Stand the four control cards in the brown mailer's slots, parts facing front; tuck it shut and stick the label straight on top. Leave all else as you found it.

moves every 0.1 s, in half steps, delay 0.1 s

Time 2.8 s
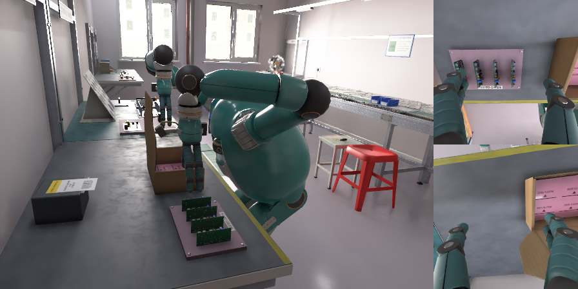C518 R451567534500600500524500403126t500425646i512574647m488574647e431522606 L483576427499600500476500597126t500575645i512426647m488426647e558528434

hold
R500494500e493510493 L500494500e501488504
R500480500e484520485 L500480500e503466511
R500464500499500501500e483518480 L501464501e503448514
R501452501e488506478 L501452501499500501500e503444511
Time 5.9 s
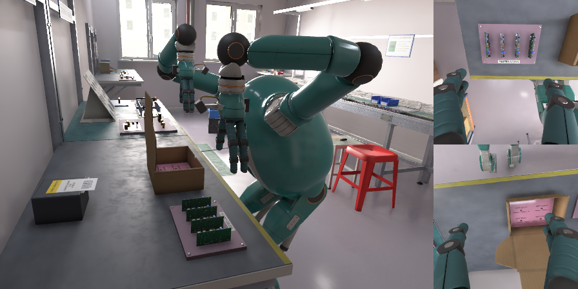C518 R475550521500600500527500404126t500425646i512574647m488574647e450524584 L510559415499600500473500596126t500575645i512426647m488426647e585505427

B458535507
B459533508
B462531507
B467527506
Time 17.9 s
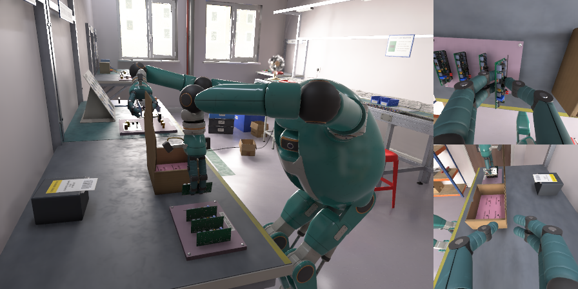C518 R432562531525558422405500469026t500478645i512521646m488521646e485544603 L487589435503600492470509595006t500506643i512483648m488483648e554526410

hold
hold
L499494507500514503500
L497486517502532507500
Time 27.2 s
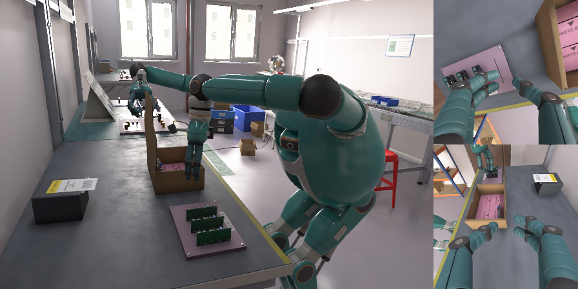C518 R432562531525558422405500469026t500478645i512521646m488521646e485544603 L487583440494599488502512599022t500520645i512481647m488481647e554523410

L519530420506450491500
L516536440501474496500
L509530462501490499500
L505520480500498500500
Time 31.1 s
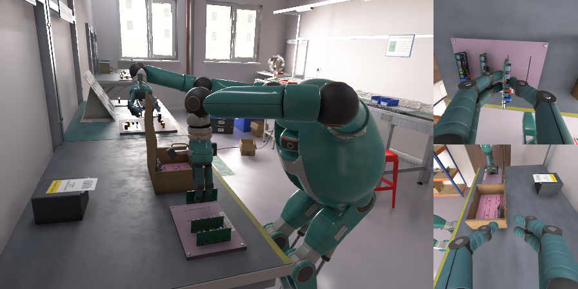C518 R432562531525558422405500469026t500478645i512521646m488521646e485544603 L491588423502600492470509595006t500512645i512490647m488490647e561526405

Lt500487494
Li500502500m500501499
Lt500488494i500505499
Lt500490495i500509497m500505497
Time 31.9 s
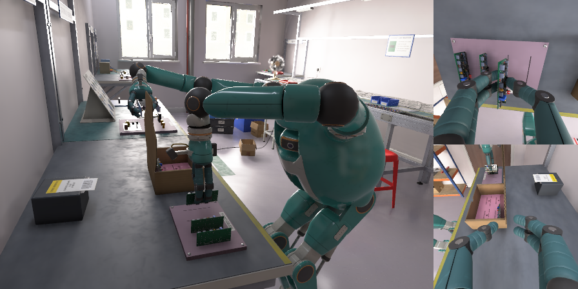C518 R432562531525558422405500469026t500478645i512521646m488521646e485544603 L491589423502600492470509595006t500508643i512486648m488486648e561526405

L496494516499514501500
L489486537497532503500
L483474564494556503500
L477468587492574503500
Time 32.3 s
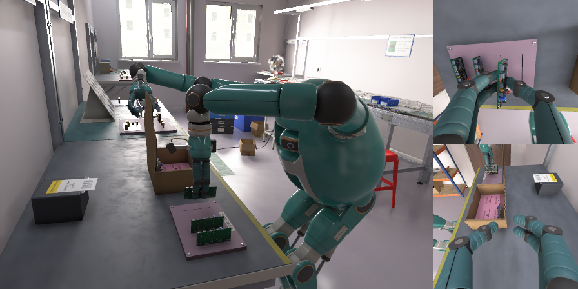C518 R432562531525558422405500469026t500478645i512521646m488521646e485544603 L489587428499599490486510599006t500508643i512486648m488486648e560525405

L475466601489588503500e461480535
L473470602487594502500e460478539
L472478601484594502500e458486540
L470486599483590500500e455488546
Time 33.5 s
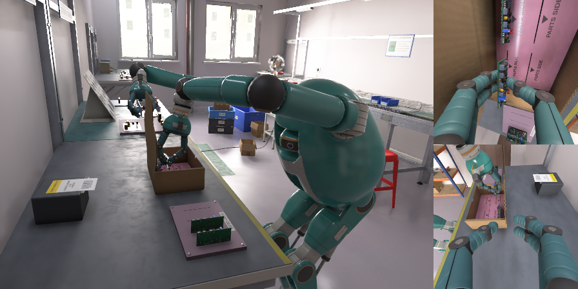C518 R432562531525558422405500469026t500478645i512521646m488521646e485544603 L462588478476595481592528527005t500508643i512486648m488486648e530526437

L490530493
L497514497
hold
hold
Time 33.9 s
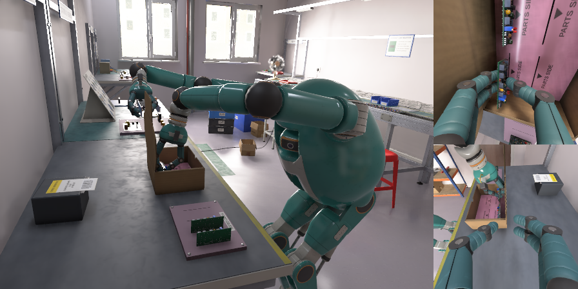C518 R432562531525558422405500469026t500478645i512521646m488521646e485544603 L460594476476595481592529527005t500508643i512486648m488486648e529530437

hold
L499502499499500501500
L497506500
L496510499500502503500
L496512499500502503500
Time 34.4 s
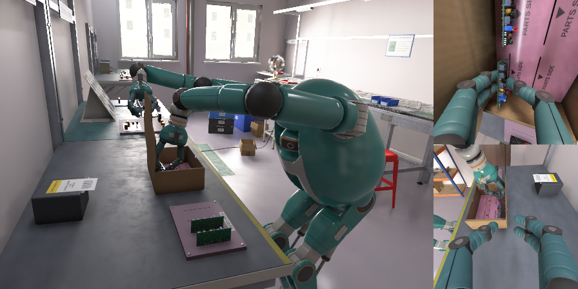C518 R432562531525558422405500469026t500478645i512521646m488521646e485544603 L460595476475595480592530527005t500508643i512486648m488486648e529530437

L497512497500500503500
L496510499500500503500
L496510499499502501500
L500510500
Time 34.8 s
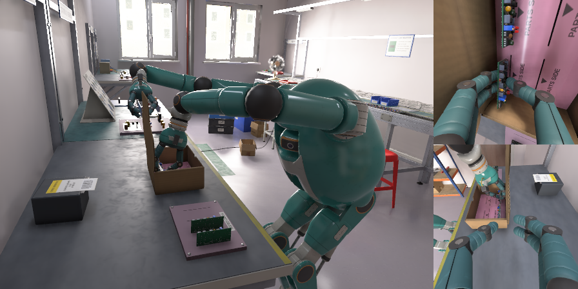C518 R432562531525558422405500469026t500478645i512521646m488521646e485544603 L459597476472594480591532526005t500508643i512486648m488486648e529531436

L501508501
L501504501
L503502503
L504502504
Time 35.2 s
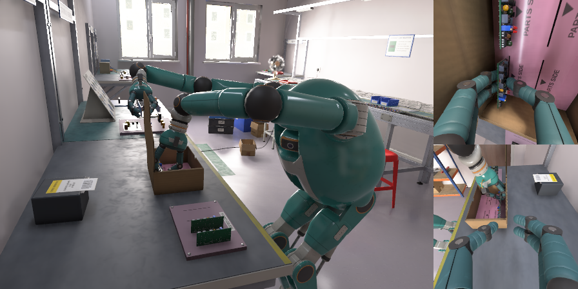C518 R432562531525558422405500469026t500478645i512521646m488521646e485544603 L459598476472594480591532525005t500508643i512486648m488486648e529532436

L503502503
L501502501
L501504504
L499504507
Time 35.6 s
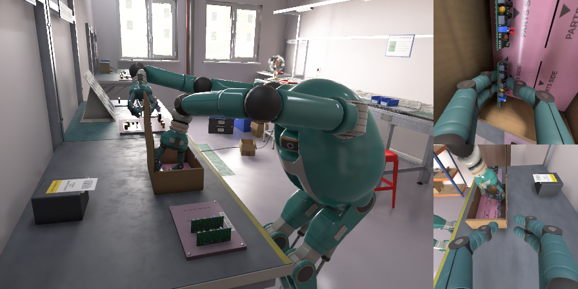C518 R432562531525558422405500469026t500478645i512521646m488521646e485544603 L460599477472594480591532525005t500508643i512486648m488486648e529532436

L496502507
L496502504503500500500
L499504501509500503500e505500489
L501506496513500504500
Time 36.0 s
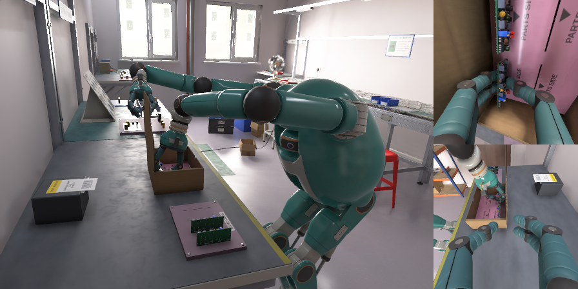C518 R432562531525558422405500469026t500478645i512521646m488521646e485544603 L459600478472594482591532526005t500508643i512486648m488486648e528533437

L503504494514500505500
L503504494513500504500
L501504496509500503500
hold
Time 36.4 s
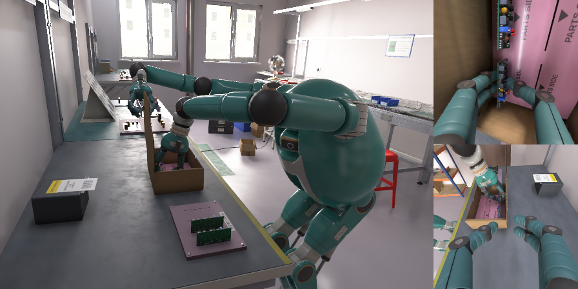C518 R432562531525558422405500469026t500478645i512521646m488521646e485544603 L460600477469595491590533529005t500508643i512486648m488486648e531534432

hold
Lt500493497i500507498m500507498
Lt500497499i500502499m500502499
Lt500501500i500499500m500499500
Lt500502500i500498500m500498500
Lt500504500i500497500m500497500
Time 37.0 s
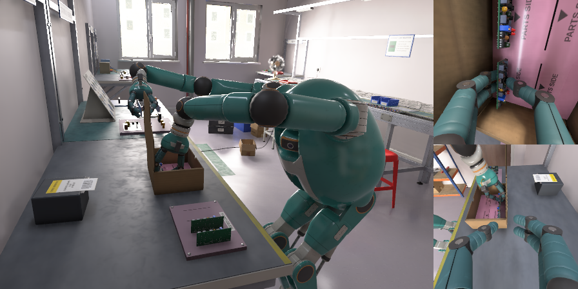C518 R432562531525558422405500469026t500478645i512521646m488521646e485544603 L460600477468595491590533529007t500509643i512485649m488484648e532534431

Lt500505500i500496499m500496499
Lt500508501i500495499m500496499
Lt500510502i500497499m500498499
Lt500511503i500499499m500499499
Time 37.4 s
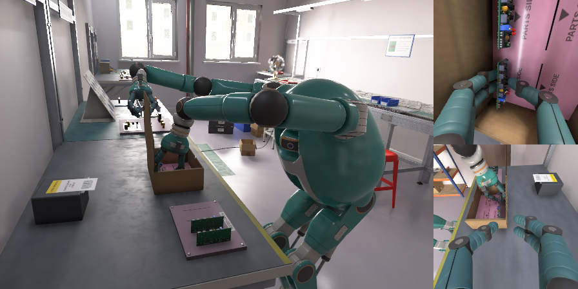C518 R432562531525558422405500469026t500478645i512521646m488521646e485544603 L460601477469595491590533529014t500513643i512481648m488481648e532534431

Lt500511503
L500502500t500511503i500499499m500500499
L500496500t500511503
L500488500t500511504
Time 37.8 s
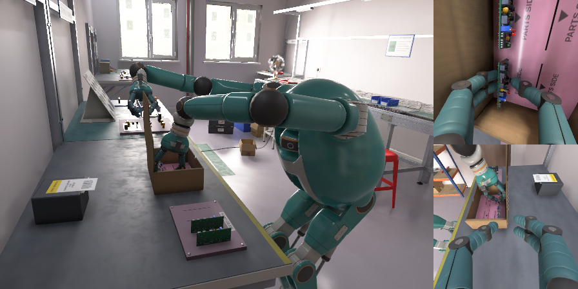C518 R432562531525558422405500469026t500478645i512521646m488521646e485544603 L460600477468594491590533529019t500518644i512482647m488481646e532534431

L503470500t500509503
L508450500500498500500t500504501
L527436495501492499500t500495499
L544432487506482497500t500492498
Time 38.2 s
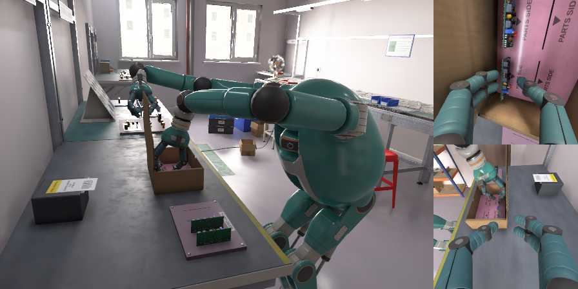C518 R432562531525558422405500469026t500478645i512521646m488521646e485544603 L461594477468594491590533530031t500528647i512480646m488481646e533530431

L557440467510464496500i500501500
L567456445514444491500e547466454
L567478425517428491500
L561492411518420490500
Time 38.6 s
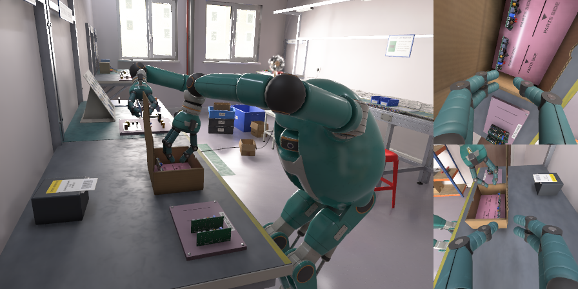C518 R432562531525558422405500469026t500478645i512521646m488521646e485544603 L473581470474596490580527554023t500521646i512481646m488481646e541523423

L551504399517420488500
L539506393513424490500
L534510391507428490500
L532510386506430491500e546502467
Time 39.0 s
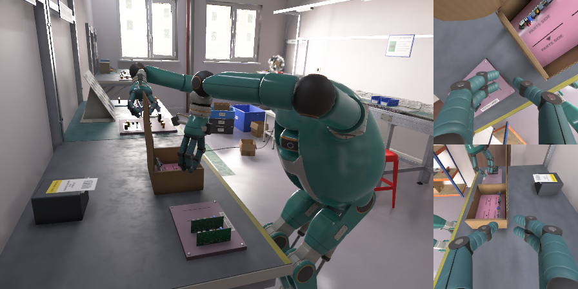C518 R432562531525558422405500469026t500478645i512521646m488521646e485544603 L484581449487599491537513592023t500521645i512481646m488481646e553523411

L531512388503432491500e543500472
L529512392503436491500
L525522405501448493500
L521530420500464494500
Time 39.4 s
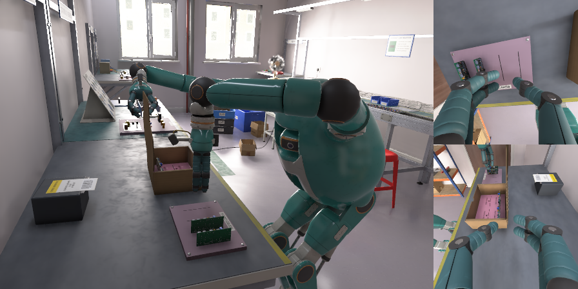C518 R432562531525558422405500469026t500478645i512521646m488521646e485544603 L491583425499600491487509599022t500521645i512481646m488481646e562524404

L515534442500482497500
L508530463
L504520482
L503508491
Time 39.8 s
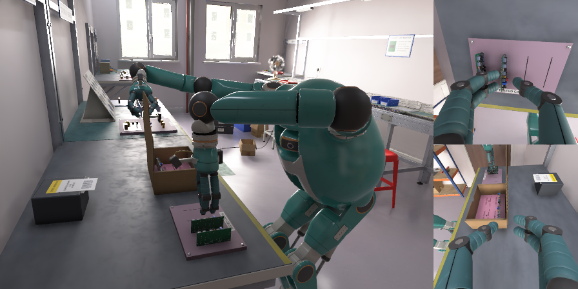C518 R432562531525558422405500469026t500478645i512521646m488521646e485544603 L495590411503600492470508595022t500521645i512481646m488481646e567527401

hold
hold
hold
L499510501
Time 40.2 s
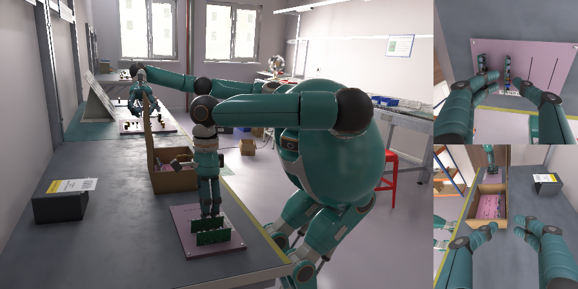C518 R432562531525558422405500469026t500478645i512521646m488521646e485544603 L495591410503600492470509595022t500521645i512481646m488481646e567528401

L499522501
L500536500
L501542499
L500534500500498500500
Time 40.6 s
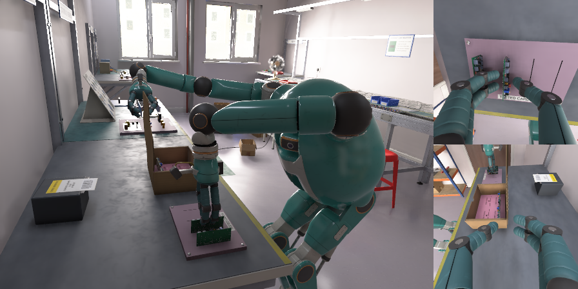C518 R432562531525558422405500469026t500478645i512521646m488521646e485544603 L495597410503600492470509595022t500521645i512481646m488481646e567530401

L501518501
L500508500
L500502500
hold
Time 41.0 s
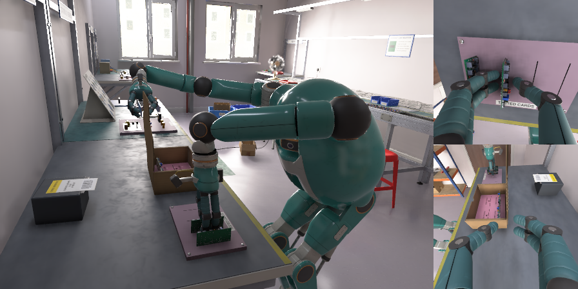C518 R432562531525558422405500469026t500478645i512521646m488521646e485544603 L495601410503600492470509595022t500521645i512481646m488481646e566531400

hold
Lt500496500i500503500m500503500
Lt500495500i500504500m500504500
Lt500495500
Lt500495500i500504500m500504500
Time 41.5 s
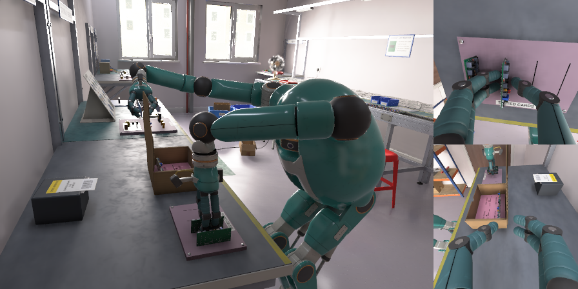C518 R432562531525558422405500469026t500478645i512521646m488521646e485544603 L495600410503600492470509595016t500517645i512484646m488484646e566531400

Lt500495500i500504500m500504500
Lt500495500i500504500m500504500
Lt500495500i500504500m500504500
Lt500499499i500501500m500499500
Lt500495497i500504498m500503498
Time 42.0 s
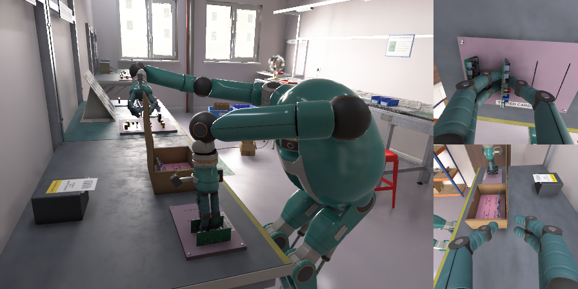C518 R432562531525558422405500469026t500478645i512521646m488521646e485544603 L495600410503600492470509595008t500512646i512487647m488487647e566531400

Lt500490495i500507497m500507497
Lt500487494i500509496m500510496
L500496500m500509497
L500490500
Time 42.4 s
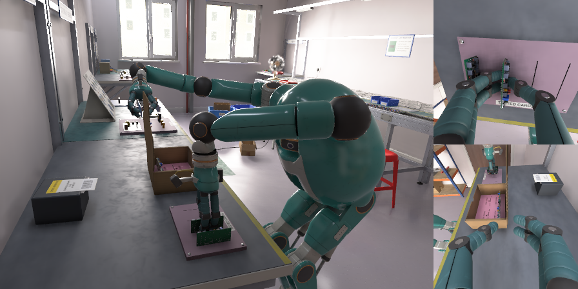C518 R432562531525558422405500469026t500478645i512521646m488521646e485544603 L495600410503600492470509595006t500511645i512488646m488488646e566531400

L500474500t500489495
L499460504500504500500e501480504
L495448520500512500500e499476507
L488444541501524501500e489476511
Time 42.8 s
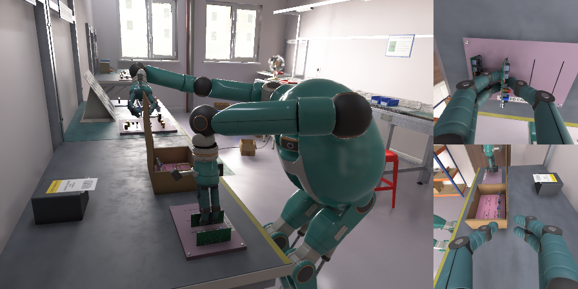C518 R432562531525558422405500469026t500478645i512521646m488521646e485544603 L495595410502600492471508595006t500511645i512488646m488488646e567529401

L479452571504540501500
L473462594507554501500
L471470605506562503500
L468472608504566504500
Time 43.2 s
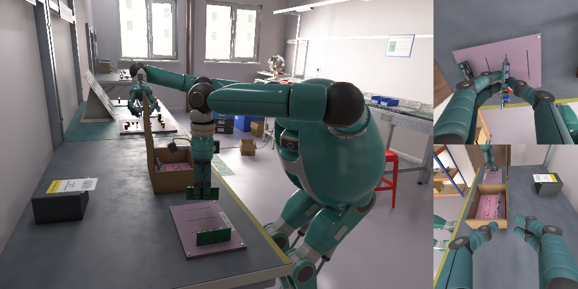C518 R432562531525558422405500469026t500478645i512521646m488521646e485544603 L491585425499600494499506600006t500511645i512488646m488488646e562525404

L469476607506572506500e459490530
L472480604504578507500e461490532
L473486599503582508500
L475490601503582511500
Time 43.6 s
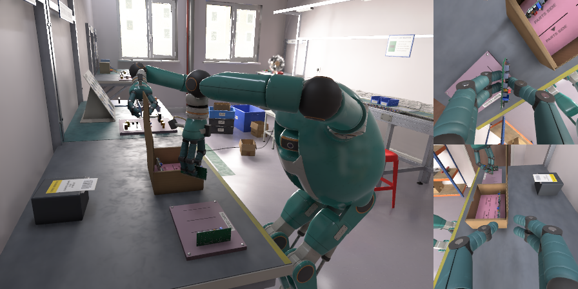C518 R432562531525558422405500469026t500478645i512521646m488521646e485544603 L484580448493600499550504586006t500511645i512488646m488488646e553523411

L476496602502570510500
L478498606500554508500
L479500613500536506500e447494560
L481504615500524503500
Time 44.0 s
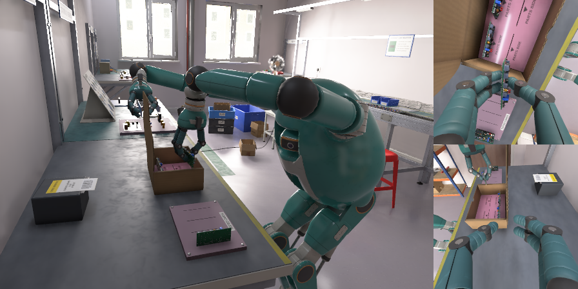C518 R432562531525558422405500469026t500478645i512521646m488521646e485544603 L479578471487599505587509549006t500511645i512488646m488488646e543525419

L478510612500520503500
L475516606500518506500
L472532587500512506500
L467550566500508503500
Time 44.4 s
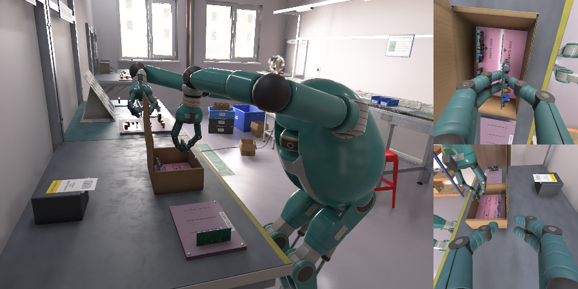C518 R432562531525558422405500469026t500478645i512521646m488521646e485544603 L474580496485599507593511534006t500511645i512488646m488488646e532525435

L468560539
L475558517500502500500
L485540504
L494522500
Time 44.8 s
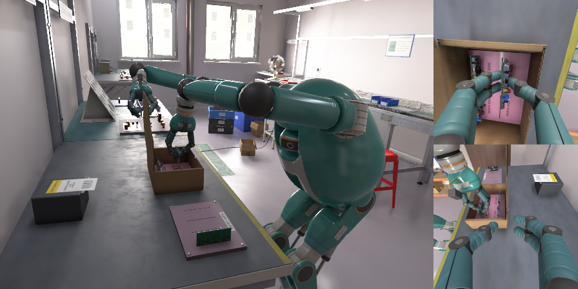C518 R432562531525558422405500469026t500478645i512521646m488521646e485544603 L468592506485599507595512530006t500511645i512488646m488488646e525532445

hold
hold
hold
hold
hold
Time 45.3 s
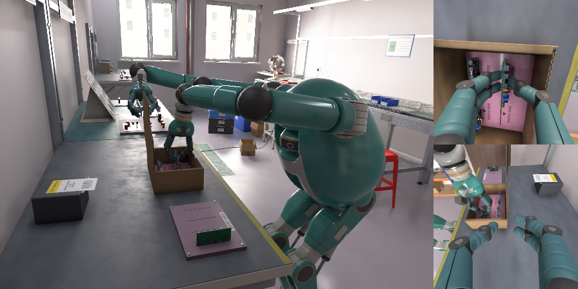C518 R432562531525558422405500469026t500478645i512521646m488521646e485544603 L467595506485599507595512530006t500511645i512488646m488488646e525534445

L497500500
L494504497501500499500
L491506497501500496500
L490506496501500496500
L490506496501500496500
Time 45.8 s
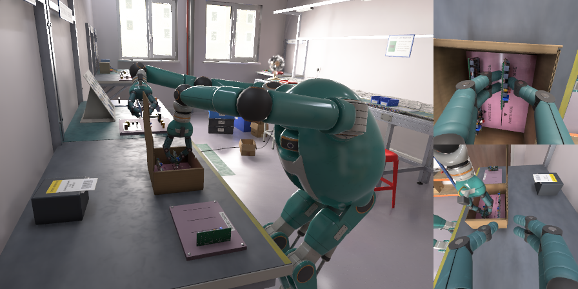C518 R432562531525558422405500469026t500478645i512521646m488521646e485544603 L466595505486599508595511530006t500511645i512488646m488488646e525534446

L490506496501498496500
L493506499
L497508500501500499500
L501508499
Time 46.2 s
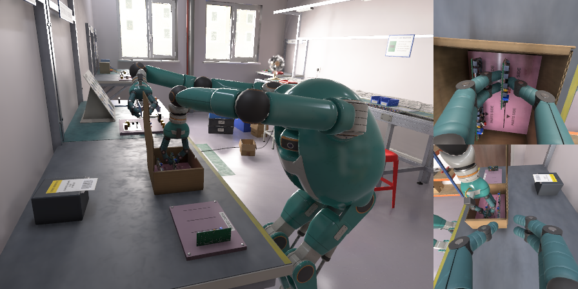C518 R432562531525558422405500469026t500478645i512521646m488521646e485544603 L464597505489599509595508531006t500511645i512488646m488488646e524536447

L503504500
L503502500
L503504500
L504504499
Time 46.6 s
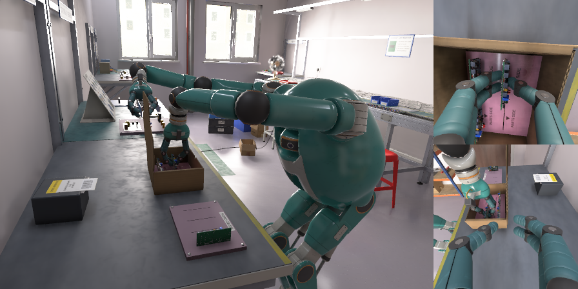C518 R432562531525558422405500469026t500478645i512521646m488521646e485544603 L464598505489599509595507531006t500511645i512488646m488488646e524537447

L504504499
L503502497
L503502494
L501502493
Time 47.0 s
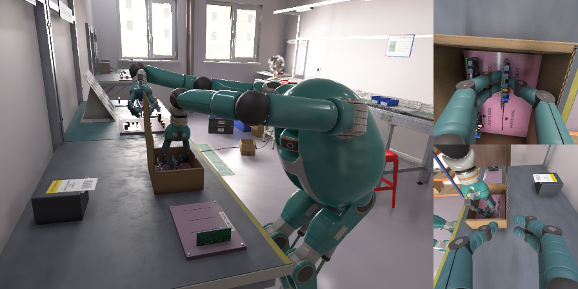C518 R432562531525558422405500469026t500478645i512521646m488521646e485544603 L465599504489599509595507531006t500511645i512488646m488488646e524537446

L501502493499500499500
L500504497494500497500
L499506501489500497500
L497506506486500497500
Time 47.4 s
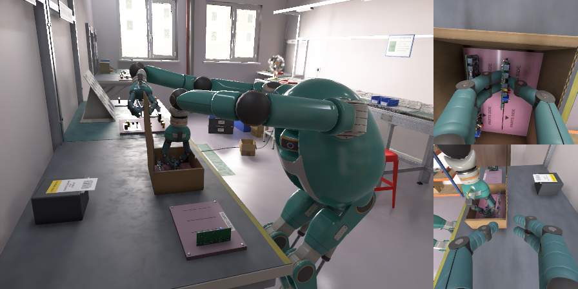C518 R432562531525558422405500469026t500478645i512521646m488521646e485544603 L465599503490599508595507531006t500511645i512488646m488488646e524537446

L499504507484500496500
L499502504
L500502503496500499500
hold
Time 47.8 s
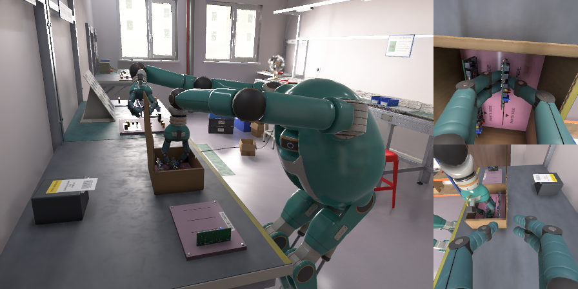C518 R432562531525558422405500469026t500478645i512521646m488521646e485544603 L465600504493600498595508530006t500511645i512488646m488488646e522536452

L500502500
Lt500490496i500509496
Lt500495498i500504498m500504498
Lt500501500i500499500m500499500
Lt500502500i500498500m500498500
Lt500503500i500497500m500497500
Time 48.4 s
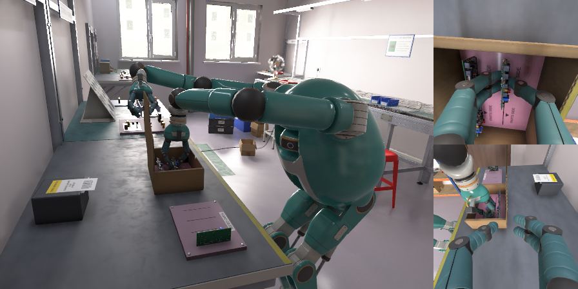C518 R432562531525558422405500469026t500478645i512521646m488521646e485544603 L465600504493600497595508530007t500511645i512487646m488487646e522536453

Lt500504500i500496500m500496500
Lt500506500i500495500m500495500
Lm500497500
Lt500504501i500498501
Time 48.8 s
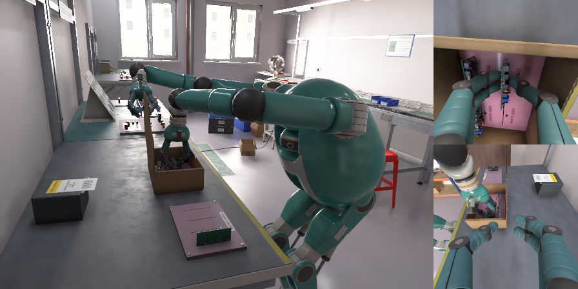C518 R432562531525558422405500469026t500478645i512521646m488521646e485544603 L465600504493600497595508530016t500516645i512483646m488483646e522536453

L500496500
L500488500
L500472500t500501500m500499501
L500456500e506472500
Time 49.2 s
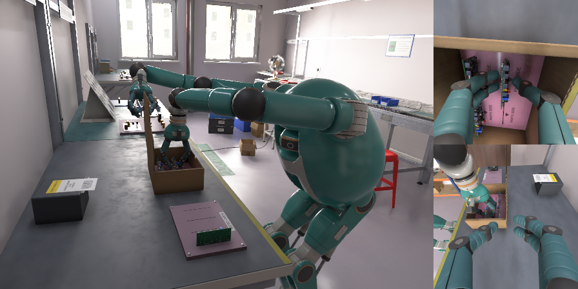C518 R432562531525558422405500469026t500478645i512521646m488521646e485544603 L465599504493600497595508530021t500520646i512481647m488482646e522536453

L505444489500496500500e510462490
L515438470500492500500
L527442446501486499500
L540458422501480499500
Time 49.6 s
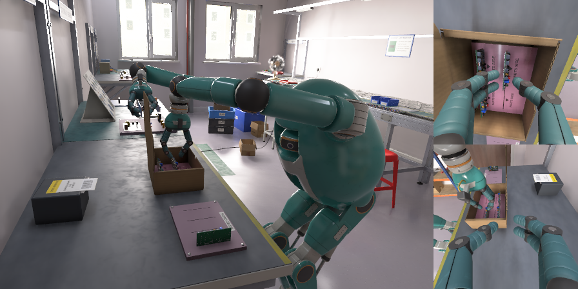C518 R432562531525558422405500469026t500478645i512521646m488521646e485544603 L467588501492600497594508533022t500520646i512481647m488481647e524528450

L544470403501470499500
L541480395500458497500
L535490389500448497500
L532496386501444499500e554492427
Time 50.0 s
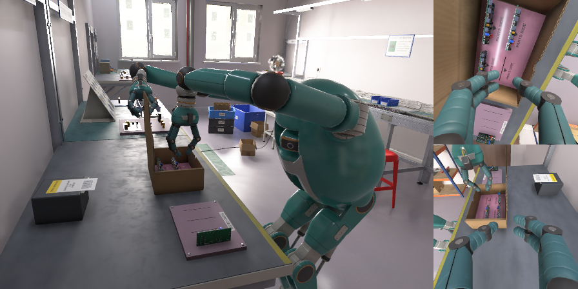C518 R432562531525558422405500469026t500478645i512521646m488521646e485544603 L475580481494600497584507553022t500520646i512481647m488481647e534524432

L532500386501442499500e557492433
L532504386499442499500e556492443
L532506386499444499500
L532506389499444499500
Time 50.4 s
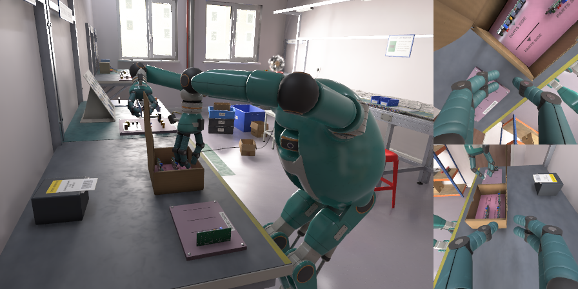C518 R432562531525558422405500469026t500478645i512521646m488521646e485544603 L482580456497600495554506584022t500520646i512481647m488481647e546522417

L534508388499444499500
L534510385497446500500
L534508388497446500500
L534508388497444500500
